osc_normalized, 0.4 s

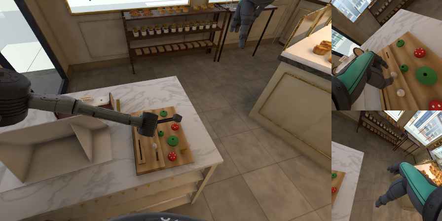R 588 -153 441, 0 0 -100, 100 0 0, 96, tips 15 -12 123, 21 106 124, 4 106 125, -13 107 122, -28 104 102. L 462 120 69, 4 0 -100, -93 -36 -4, 18, tips 15 -24 124, 16 -70 125, 6 -43 74, -10 -41 66, -21 -40 59. Base. Camera 81 10 626, 67 8 -74, 12 -99 0

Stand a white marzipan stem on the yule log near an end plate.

[0.000, 0.000, 0.000, 0.000, 0.000, 0.000, -1.00, 0.000, 0.000, 0.000, 0.000, 0.000, 0.000, 0.000, 0.000, 0.000, 0.000, 0.000, 0.000, 0.000, 0.000, 0.000, 0.016, -0.014, -0.110, 0.014, 0.001, 0.000, 0.62, 0.000, 0.000, 0.000, 0.000, 0.000, 0.000, 0.000, 0.000, 0.000, 0.000, 0.000, 0.000, 0.000, 0.000, 0.000, 0.000, 0.000, 0.000]
